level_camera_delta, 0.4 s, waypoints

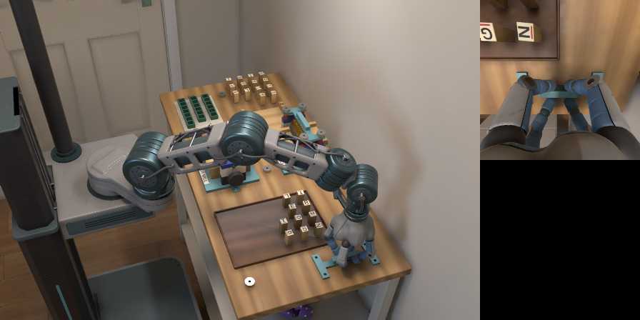R 280 1113 847, 0 100 0, 89 0 -46, 29, tips 0 -23 158, 24 0 157, 0 24 158, -25 0 157. Base. Camera 1141, 0 68 74, 100 0 0

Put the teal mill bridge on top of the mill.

R500502500500500500480t500514493i480500489m500479489r521500491 B500500500
